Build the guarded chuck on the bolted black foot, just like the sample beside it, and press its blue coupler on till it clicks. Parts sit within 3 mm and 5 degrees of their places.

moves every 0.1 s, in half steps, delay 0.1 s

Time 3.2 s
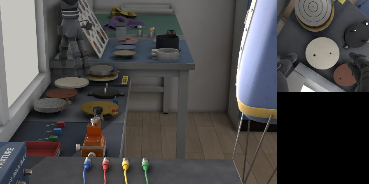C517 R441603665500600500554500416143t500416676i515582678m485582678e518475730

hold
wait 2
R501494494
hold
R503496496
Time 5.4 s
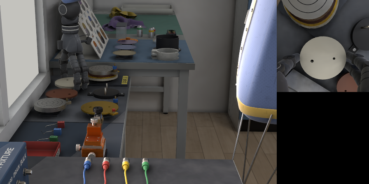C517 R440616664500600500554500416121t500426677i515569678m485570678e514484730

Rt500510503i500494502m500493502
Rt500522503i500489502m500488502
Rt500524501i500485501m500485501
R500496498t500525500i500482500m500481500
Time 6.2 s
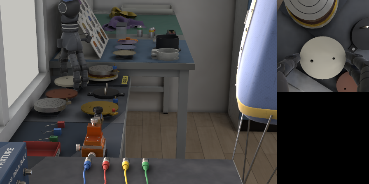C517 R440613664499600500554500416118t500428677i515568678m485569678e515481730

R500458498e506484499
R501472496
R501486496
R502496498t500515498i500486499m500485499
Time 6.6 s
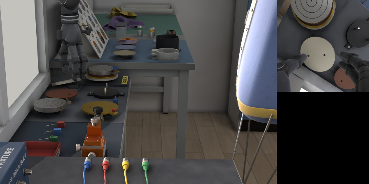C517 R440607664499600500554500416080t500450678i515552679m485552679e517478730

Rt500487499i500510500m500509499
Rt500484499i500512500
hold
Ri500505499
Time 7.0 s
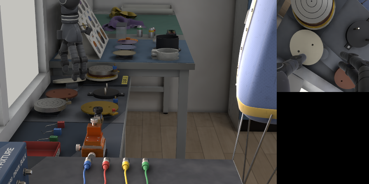C517 R440607664499600500554500416098t500439677i515560679m485559678e517478730

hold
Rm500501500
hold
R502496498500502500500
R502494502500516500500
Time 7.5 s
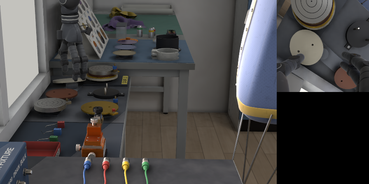C517 R440607664499600500554500416101t500437677i515561678m485561678e517478730

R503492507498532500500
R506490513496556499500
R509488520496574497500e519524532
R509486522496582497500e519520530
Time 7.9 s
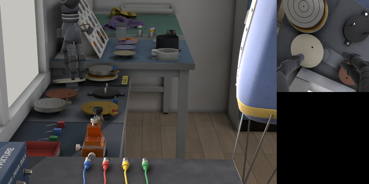C517 R440606666500600498525498403102t500437677i515561678m485561678e520481734

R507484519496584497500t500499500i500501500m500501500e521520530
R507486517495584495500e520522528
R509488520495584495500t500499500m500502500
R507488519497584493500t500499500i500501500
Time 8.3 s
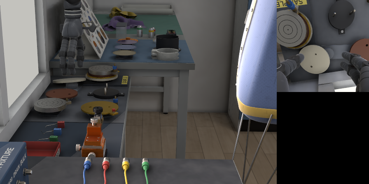C517 R442603671500600494464494407103t500436677i515562678m485562678e525485741

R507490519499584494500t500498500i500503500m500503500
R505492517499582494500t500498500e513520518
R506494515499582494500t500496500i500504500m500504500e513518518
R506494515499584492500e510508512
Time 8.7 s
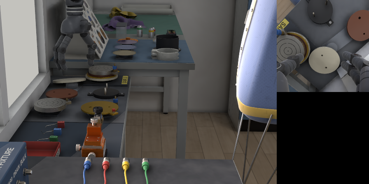C517 R443602676501600492416496445107t500435677i515564678m485564678e528489745

R506498515499584492500t500497500i500503500m500503500e510490504
R502502512501582492500t500495500i500505500m500505500e507498505
R498504510501580494500t500497500i500503500m500503500e501516506
R492510511499570494500t500492500i500508500m500508500e499526508
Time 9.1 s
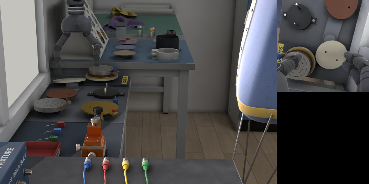C517 R444602679501600491400502504117t500430677i515569678m485569678e530489746

R484514510497556493500t500497500i500503500m500503500
R474516508493538495500t500491500i500509500m500509500
R466516507490522496500t500497500i500503500m500503500
R467518505490508498500t500492500i500508500m500508500
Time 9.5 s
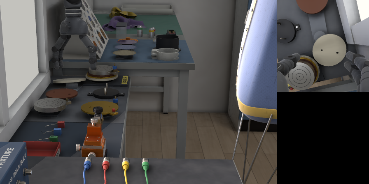C517 R439606681502599487409507540131t500422677i515576678m485576679e528495747

R471514503492498501500
R484506499
R496498497498498502500
hold
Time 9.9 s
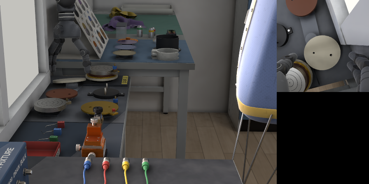C517 R434609682503598482409510540143t500416677i515582678m485582679e527497746

hold
R501508496t500502500i500498500m500498500
R501520494500498498500t500506501i500497501m500497501
R503528492t500503500i500498500m500498500e489512494
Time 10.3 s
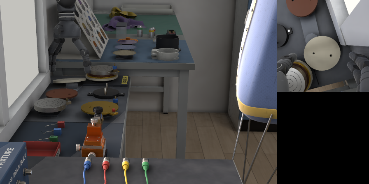C517 R434610681503598481409510539141t500417677i515581678m485581679e526498746

R503528492t500503500i500498500m500498500
R503524492t500509502i500493502m500493502
R503520494t500499500i500501500m500501500
R501510494t500506501i500494501m500495501
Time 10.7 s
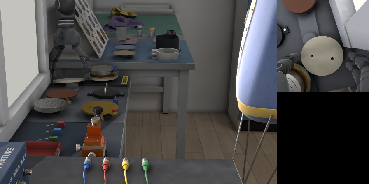C517 R434616680504598481408511539130t500424678i515577679m485577680e525501746

Rt500509501i500492501m500493501
Rt500517502i500486502m500487502
R502502498t500518501i500486501m500484502
Rt500517501i500484501m500482502
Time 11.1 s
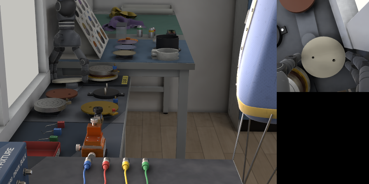C517 R434617680502598482408509539120t500431679i515572680m485574680e525501746

Rt500517500i500483501m500484501
R502494498t500518500i500482501m500484501
R504484499t500519500i500482501m500483501
R507466497504500501500t500520500i500482501
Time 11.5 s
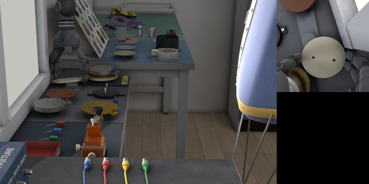C517 R434615680503598482408510539107t500436679i515565680m485566680e525500746

R509458497510500502500t500518499i500485500m500486500
R509454497514500502500e494464485
R507464497512500500500t500518498i500483499m500485499
R504476499t500520499i500482499m500484500
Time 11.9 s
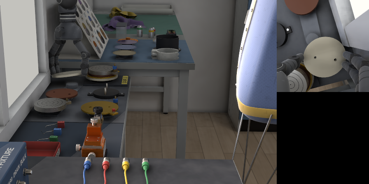C517 R436608680502599490408506540107t500436678i515565680m485566679e525494744

R502488500502500500500
R502494500
hold
R503494496
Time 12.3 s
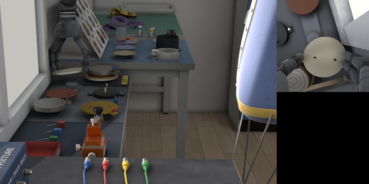C517 R436607681501600490408505540107t500436678i515565679m485566679e525493744

R511486494
R526474490502496500500
R547456485500490500500
R563446476500480502500
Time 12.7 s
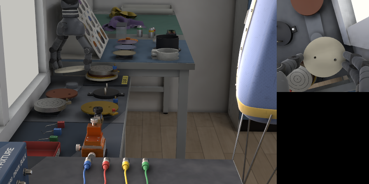C517 R441603679502600491407505537107t500436678i515565679m485566679e528491746

R566456466499456504500e530474515
R562476457499432506500e517476505
R550498454499418506500e504488499
R542510456497416506500e499494496
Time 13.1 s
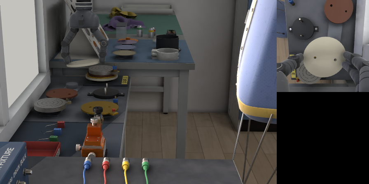C517 R454598671501600491400500493107t500436678i515565679m485566679e533486748

R537514458497418506500e495494493
R537514460497418506500e495496495
R535514459497418508500e495498495
R535516459497418508500
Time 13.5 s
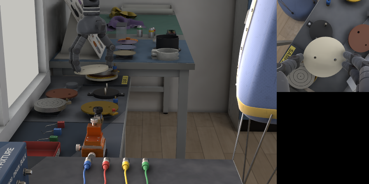C517 R461602662501600490423495437107t500436678i515565679m485566679e532484746

R537516460499418508500
R535518459499416508500e487500490
R535518459497418508500e489496490
R533518461497422508500
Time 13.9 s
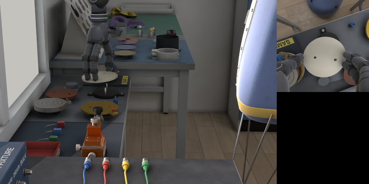C517 R469606654502599490474491404107t500436678i515565679m485566679e529483744

R527514470499438506500
R520510479499456504500
R510502489498478502500
hold
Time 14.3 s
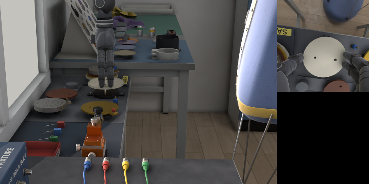C517 R473609650502599490509490401107t500436678i515565679m485566679e527484742

hold
hold
R500496498
R500496498500500502500
R500498500
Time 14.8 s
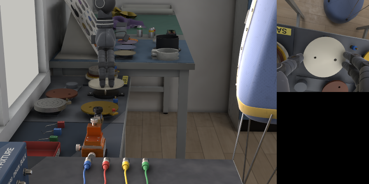C517 R472609650501599489509489401107t500436678i515565679m485566679e528484743

R500500500
R500502498
R502506498
R502514498e498510502
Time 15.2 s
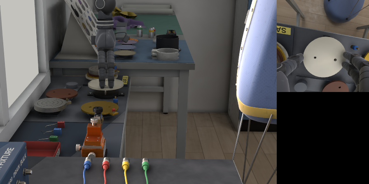C517 R472611650501599489509489401107t500436678i515565679m485566679e527485743

R502520498e496512501
R501522496e494516501
R501520496e494516501
R502512498
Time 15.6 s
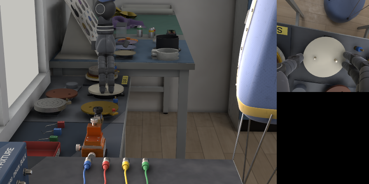C517 R472616650501599489509489401107t500436678i515565679m485566679e526487742

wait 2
Rt500511500i500491500m500492500
R500498498t500501500i500501500m500501500
Rt500498500i500502500m500502500
Rt500497500i500503500m500503500
Rt500496500i500504500m500504500
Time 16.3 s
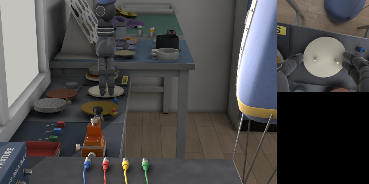C517 R472617650501599489509489401110t500434677i515566679m485567679e526487743

Rt500489500i500509500m500509500
Rt500488499i500511499m500511499
R502498498i500508499m500509499
Ri500503499m500503499
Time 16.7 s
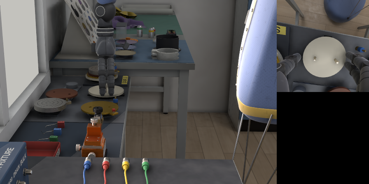C517 R472617650501599489509489401131t500423677i515576679m485577679e526488743

hold
Rt500499500
hold
R500490498
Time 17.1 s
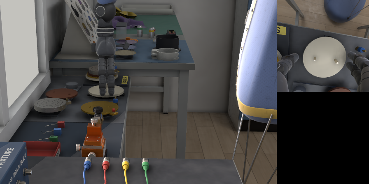C517 R472617650501599489509489401135t500421677i515577678m485578678e526488743

R500476498
R502456490
R502432478
R500432449504500501500i500501500e483456467
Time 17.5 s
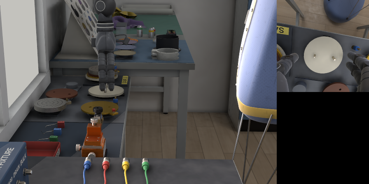C517 R472608648501599489509489401135t500420677i515577678m485578678e527483742

R498458415506498501500e446462432
R495482386508498499500e418474407
R496494376508498499500e412482394
R497498374508500501500e417486389
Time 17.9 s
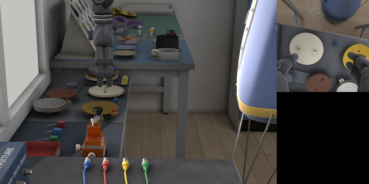C517 R471603626501600494510494401135t500420677i515578678m485578678e512476723

R498498376506498501500e424492386
R499502384506498501500e431496387
R499510394506498501500e440504397
R499520421e456514424
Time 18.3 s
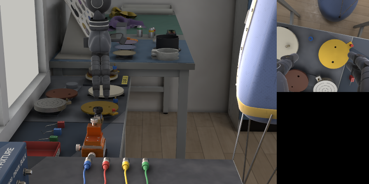C517 R471604602500600500511500401135t500420677i515578678m485578678e497474698

R499524457502500502500
R500520486500500502500
R503510496
hold
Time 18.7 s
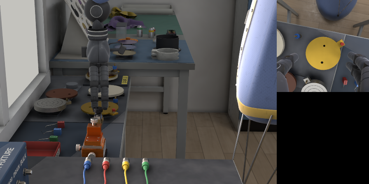C517 R471608596500600500511500401135t500420677i515578678m485578678e493476692

hold
R503504496
R505514497t500506501i500496501m500496501
R505526497t500503500i500497500m500498500
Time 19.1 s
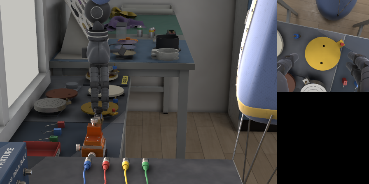C517 R471610596500600500511500401134t500422677i515578678m485577678e492478692

R503534496t500507501i500495501m500495501
R502530498t500515502i500489502m500488502
R502520498t500502500i500498500m500497500
R502508498t500494499i500503499m500503499
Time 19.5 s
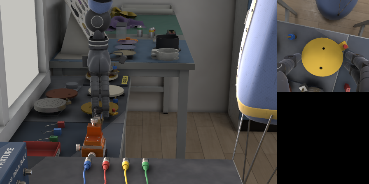C517 R471616596500600500511500401115t500432678i515569680m485569680e490482691

Rt500490498m500507498
Rt500494499
Rt500508499i500493499m500492499
Rt500516500i500489500m500488500
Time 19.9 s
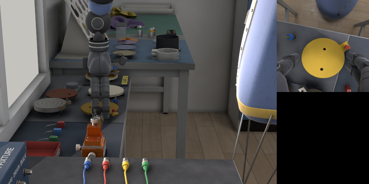C517 R471617596500600500511500401126t500425677i515573678m485573678e490483691

Ri500489500m500487500
Rt500503500i500497500m500499500
Rt500503501i500495501m500493501
Rt500513502i500488501m500486501
Rt500521501i500483501m500480501
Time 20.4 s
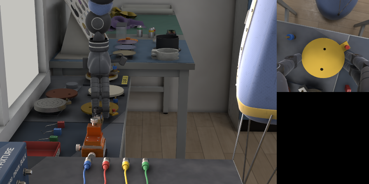C517 R471617596500600500511500401112t500431677i515566678m485567678e490482691

Rm500482501
R502494498498500500500t500524500i500481500m500479500
R502488498
R500474498
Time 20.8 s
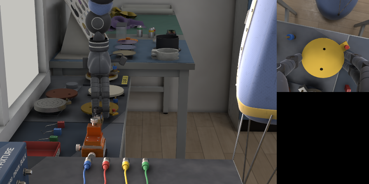C517 R471616596500600500511500401110t500432677i515565678m485565678e491482692

R500458498e512472504
R502456498
R500462498
R500476498
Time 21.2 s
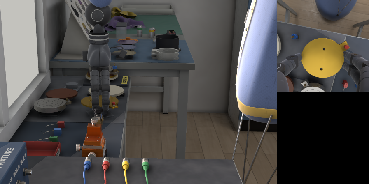C517 R471609596500600499511499401110t500432677i515564678m485565678e493477693

hold
hold
hold
R502494511500490500500
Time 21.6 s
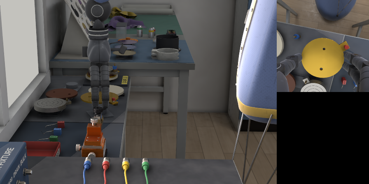C517 R471608596500600499511499401110t500432677i515564678m485565678e493476693

R502494527500476500500
R504494551500456500500
R505494570500440500500e536486555
R505494582500430500500e543482560
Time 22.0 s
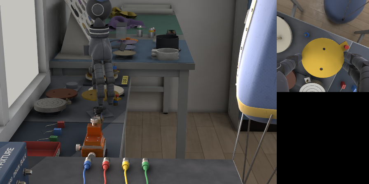C517 R471608606500600499540499408110t500432677i515564678m485565678e498474701

R504494584502426500500e544484564
R504494586502424500500e546486564
R506496586500424500500e550488563
R504494586500426500500e552488563
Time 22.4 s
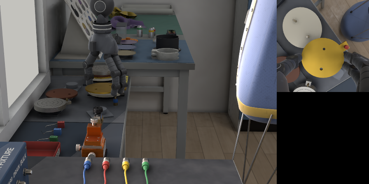C517 R472608625500600499583500444110t500432677i515564678m485565678e508471715

R504494588502426500500e551492559
R504498584502428498500e548496555
R504504576502434498500e542500550
R504510551500454500500e527506533
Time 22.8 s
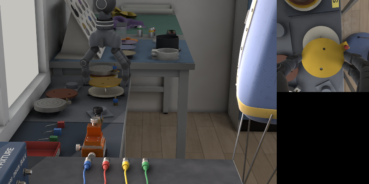C517 R473608643500600500600500493110t500432677i515564678m485565678e519470727

R502512525500474500500e510508516
R503508507502490500500
hold
hold
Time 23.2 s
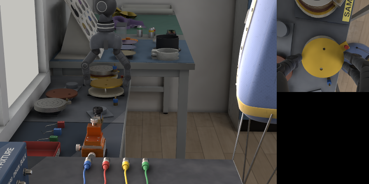C517 R473611647500600500600500505110t500432677i515564678m485565678e520470729

hold
R500496500
R500500502
R500502500
R500500498
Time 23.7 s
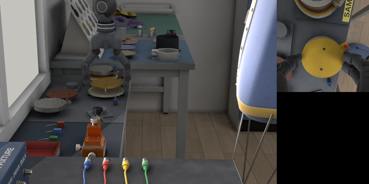C517 R473612648500600500600500505110t500432677i515564678m485565678e520471729

R500500498
R502504498
R502510498
R502514498
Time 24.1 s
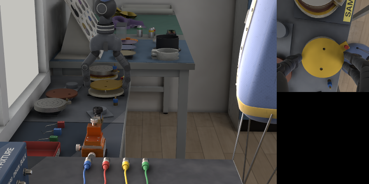C517 R472613648500600500600500505110t500432677i515564678m485564678e519472729

R502510498
R502502498
R504496499500500500500
hold
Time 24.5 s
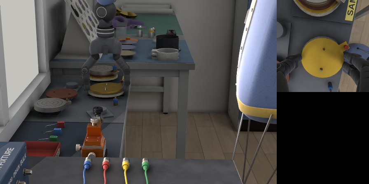C517 R472616648500600500600500505110t500431677i515564678m485564678e518474729

R502498498t500519500i500488500m500486500
Rt500506500i500496500m500495500
Rt500499500i500501500m500501500
Rt500498500i500502500m500502500
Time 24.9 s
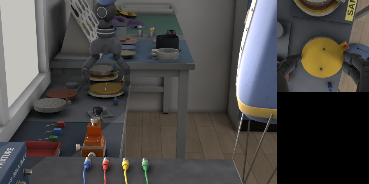C517 R473616648500600500600500505112t500430676i515564678m485564678e518474729

Rt500498500i500504500m500504500
Rt500497500i500505500m500505500
Rt500494500i500508500m500508500
Rt500495500
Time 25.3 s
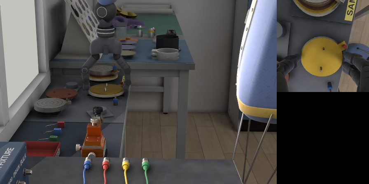C517 R473616648500600500600500505119t500427677i515568678m485569678e518474729

Rt500498500
Rt500501500i500502500
hold
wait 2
R501488496
